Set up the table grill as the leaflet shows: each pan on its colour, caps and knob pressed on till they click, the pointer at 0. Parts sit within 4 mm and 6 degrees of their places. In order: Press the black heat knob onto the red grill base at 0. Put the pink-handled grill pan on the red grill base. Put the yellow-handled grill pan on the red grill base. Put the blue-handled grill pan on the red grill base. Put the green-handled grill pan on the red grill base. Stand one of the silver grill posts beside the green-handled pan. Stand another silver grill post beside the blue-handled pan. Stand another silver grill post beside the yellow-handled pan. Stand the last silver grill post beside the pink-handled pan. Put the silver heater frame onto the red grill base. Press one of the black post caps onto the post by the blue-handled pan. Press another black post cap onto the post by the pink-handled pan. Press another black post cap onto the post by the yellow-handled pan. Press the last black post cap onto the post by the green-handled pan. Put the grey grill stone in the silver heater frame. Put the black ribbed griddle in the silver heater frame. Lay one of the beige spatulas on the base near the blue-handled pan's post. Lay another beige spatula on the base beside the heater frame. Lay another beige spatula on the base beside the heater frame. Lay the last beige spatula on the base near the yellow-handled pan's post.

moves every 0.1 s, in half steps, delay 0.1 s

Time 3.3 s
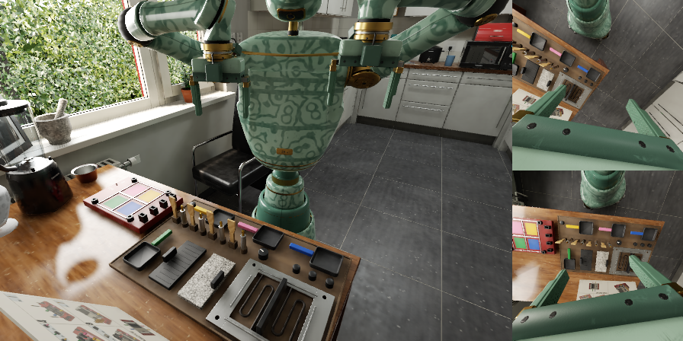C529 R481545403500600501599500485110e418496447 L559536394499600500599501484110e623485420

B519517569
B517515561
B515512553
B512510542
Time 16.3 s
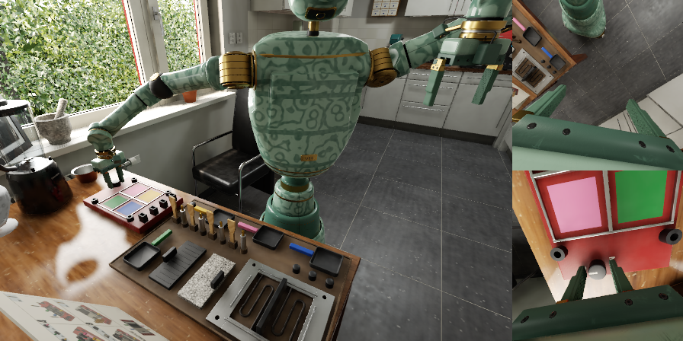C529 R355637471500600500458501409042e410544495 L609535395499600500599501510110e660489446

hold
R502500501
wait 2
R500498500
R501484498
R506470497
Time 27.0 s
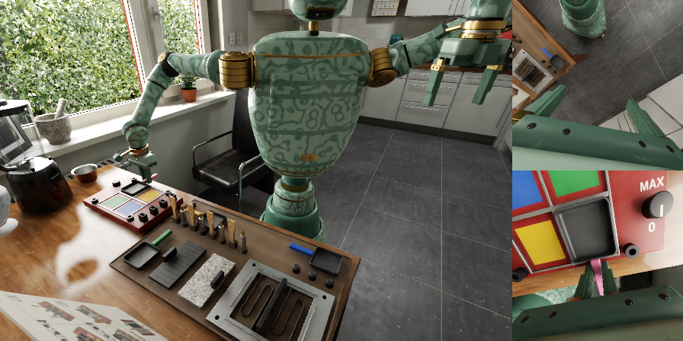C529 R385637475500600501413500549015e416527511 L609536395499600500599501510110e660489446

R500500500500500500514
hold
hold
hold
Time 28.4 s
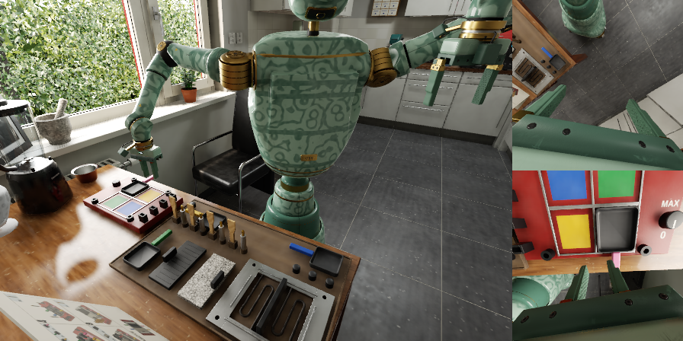C529 R395627469500600501404500527034e417518511 L609535395500600500599500510110e660489446

R607500429498430499500e472498450
R607500429499430497500e468508440
R606500431501430498500e464516425
R607502429501432498500e463524411
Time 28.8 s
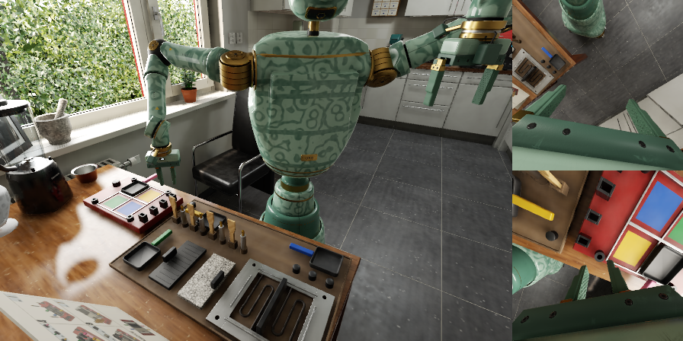C529 R417627454500600501403500477034e411517501 L609535395500600500599501510110e660489446

R607506429500432500500e466536392
R603510432500432500500e473544378
R595518439499438497500
R581524448499448497500
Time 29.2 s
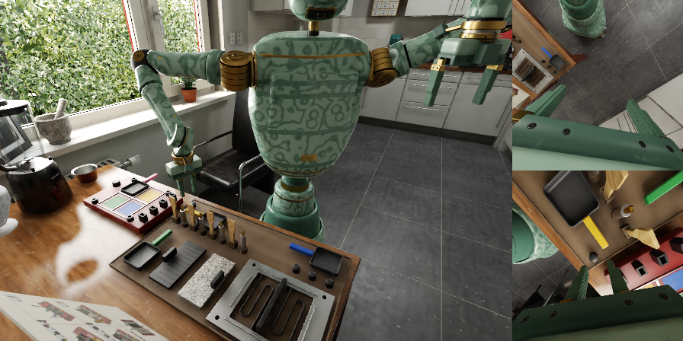C529 R440628439499600501427500432034e404524478 L609536395500600500599501510110e660489446

R558522462500462500500
R537514476500476500500
R519506490
hold
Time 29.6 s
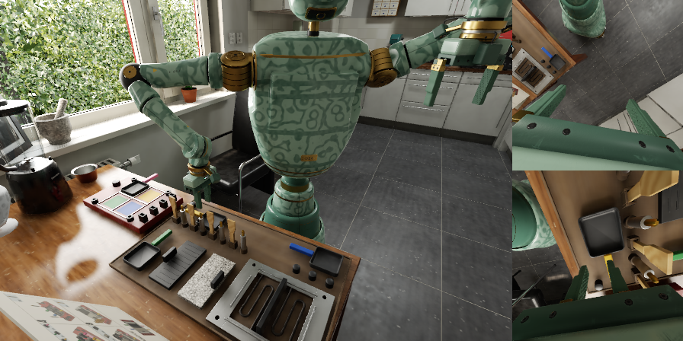C529 R453632431499600501450500413034e404532458 L609536395499600500599501510110e660489446

hold
R499500502500498500500
R500500500
hold
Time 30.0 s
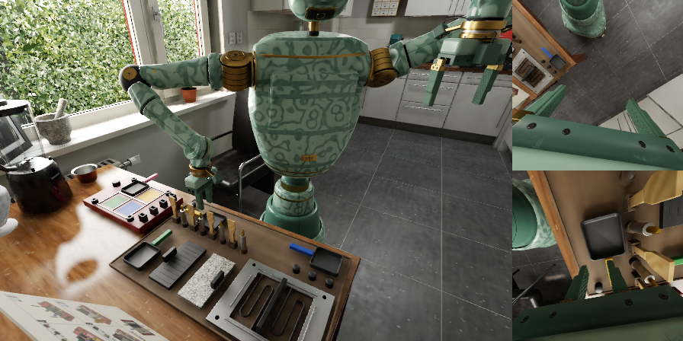C529 R453633430500600501451501413034e404532457 L609535395499600500599501510110e660489446

hold
hold
R496496500497500496500
R490494502496500491500
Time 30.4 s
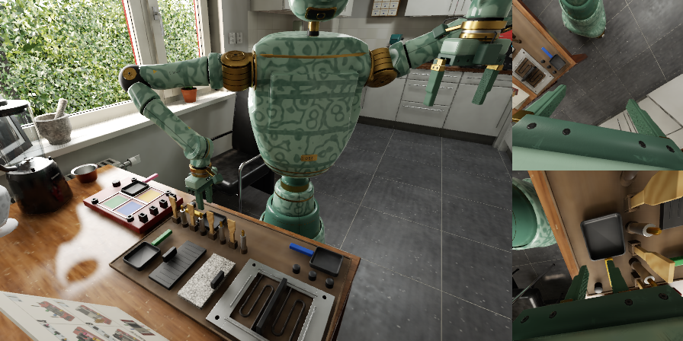C529 R454633430500600501452501413034e404532457 L609536395499600500599501510110e660489446

R485492503491500482500
R478490504488500476500
R470492505483500468500
R470494505480500465500e505468573
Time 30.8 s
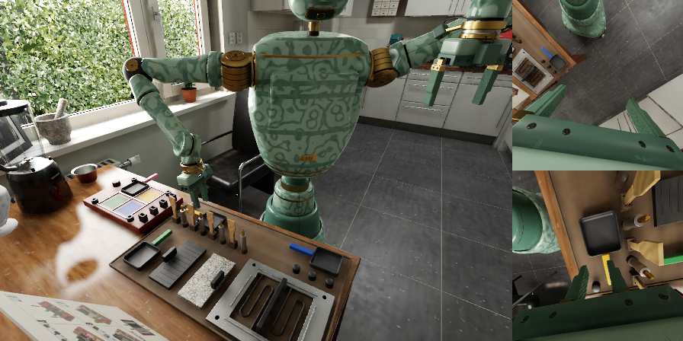C529 R450631431514599494452501412034e403528468 L609535395499600500599501510110e660489446

R471496503482500466500e506476553
R471496503482500470500e507484539
R470498502484500474500e507498535
R470502500484500474500e507518542
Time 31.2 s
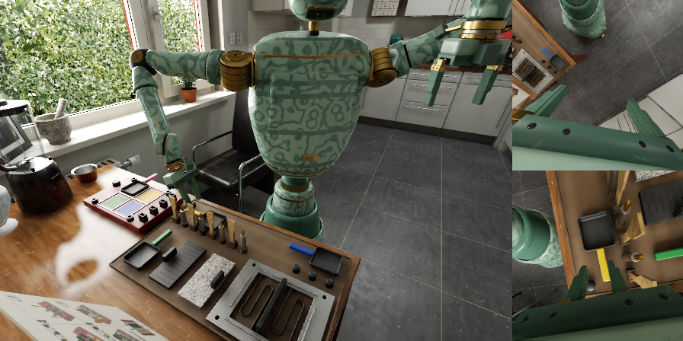C529 R444630431536591481452501412034e404522480 L609536395499600500599501510110e660489446

R477504501484500474500e509532548
R486504502488500480500e509534539
R493502501493498487500
R498500499497498494500
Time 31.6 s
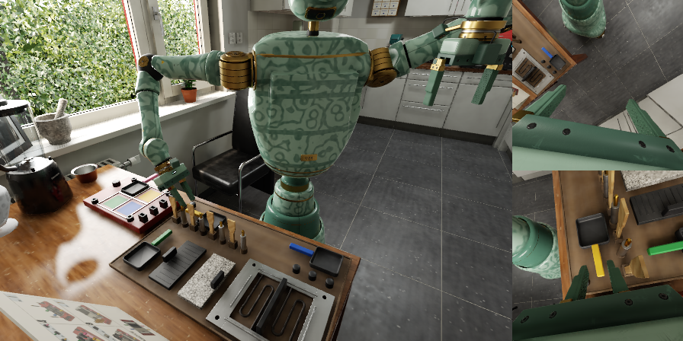C529 R439631432550582473452501412034e406527489 L608535396499600500599501510110e660489446

hold
hold
hold
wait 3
R499510502
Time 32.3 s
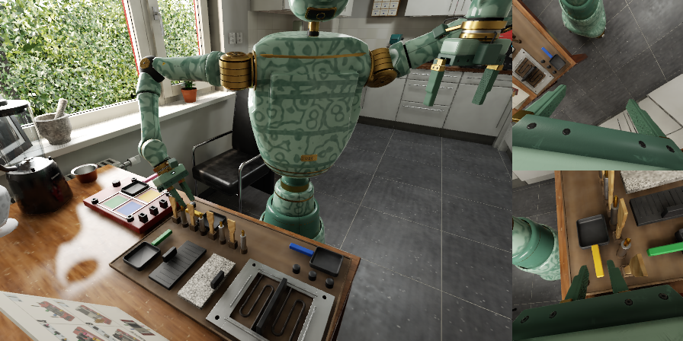C529 R439631431552581473453501412034e407529490 L609535395499600500599501510110e660489446

R501522503500502500500
R502532501
R503534499e488504449
R501530498499500497500e484490426
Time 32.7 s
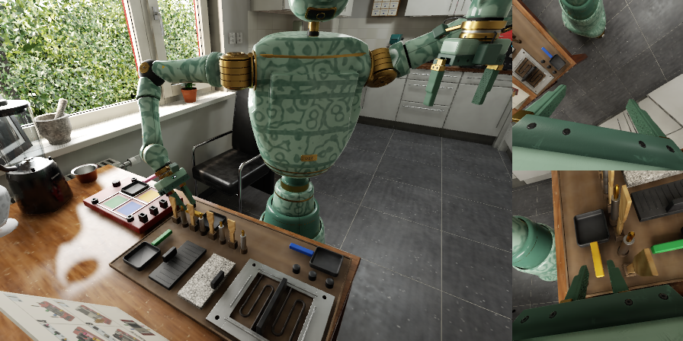C529 R439636431552581472452501412034e406532488 L609535395499600500599501510110e660489446

R499528502500500500500e489490426
R499518502e494494454
Re498498483
hold
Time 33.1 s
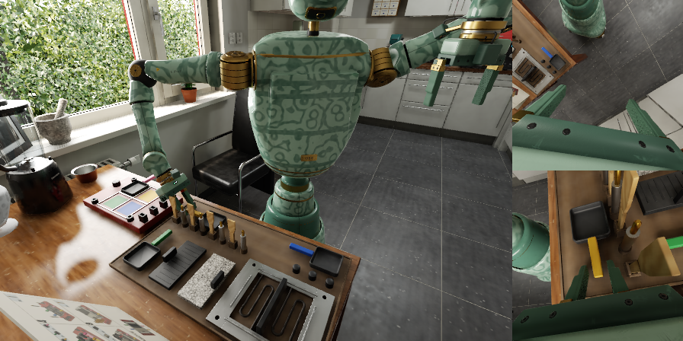C529 R439641432552581472452501412034e404530475 L609536395499600500599501510110e660489446

hold
hold
R500498500502500501466
hold
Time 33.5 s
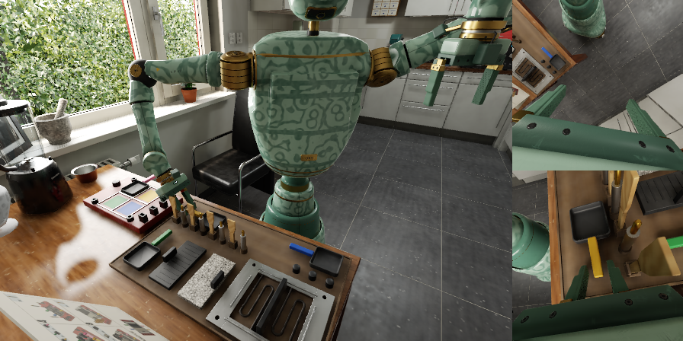C529 R439641432552581472452501412032e404530475 L609536395499600500599501510110e660489446

R500500500500500500500
hold
hold
hold
R496488503
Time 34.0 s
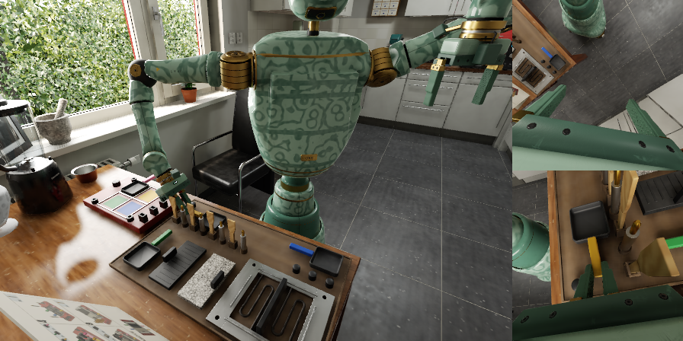C529 R439641431552581472452501412015e404530474 L609535395499600500599501510110e660489446

R495478504
R502474510
R510474516
R518480525
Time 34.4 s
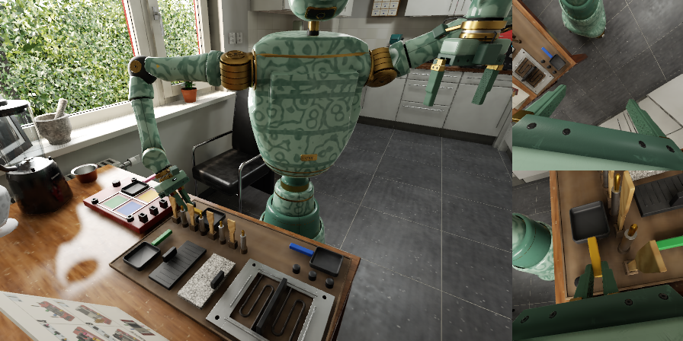C529 R439638433551581472452501412015e404527477 L609535395499600500599501510110e660489446

R526490529
R529500517
R530506500
R524514488
